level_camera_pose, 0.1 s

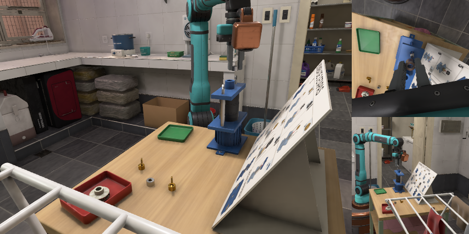R 176 128 742, -1 100 -1, 100 1 2, 19. Camera 1170, -2 36 93, 100 5 0
R544532435499600499600501502019

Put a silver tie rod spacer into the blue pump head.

R546533436500600500600500502000
